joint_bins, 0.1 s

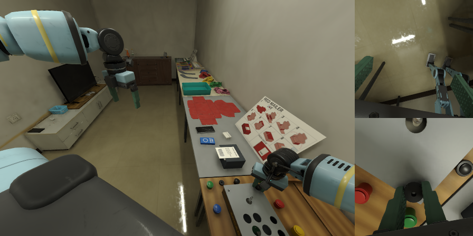R joints 95 29 -107 80 -94 68 -118, 524 -181 69, 0 0 -100, 16 99 0, 23. L joints -6 125 25 100 122 -85 22, 419 425 413, 0 0 -100, 0 -100 0, 110. Torso joints 489. Base. Camera 129 40 647, 72 37 -59, 45 -89 0

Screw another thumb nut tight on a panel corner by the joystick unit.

127 128 130 128 127 129 171 44 128 128 128 128 128 128 128 255 128 128 128 128
